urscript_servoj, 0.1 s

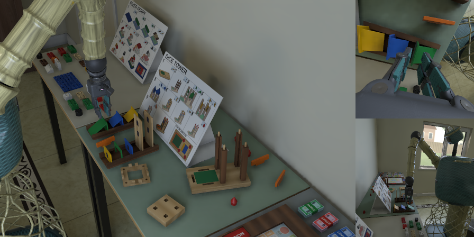R joints 135 -9 39 120 -52 -28 -12, 511 118 97, 0 0 -100, -100 -10 0, 24. Torso joints 610. Base. Camera 216 -1400 1140, 31 75 -58, 92 -39 -2
servoj([2.3484, -0.1597, 0.6804, 2.0995, -0.9106, -0.4812, -0.2103])
rq_move(199)
set_torso([0.610])
set_base([0.000, 0.000, 0.0000])

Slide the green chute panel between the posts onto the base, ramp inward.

servoj([2.3460, -0.1629, 0.6773, 2.0984, -0.9122, -0.4773, -0.2093])
set_base([0.000, 0.000, 0.0002])
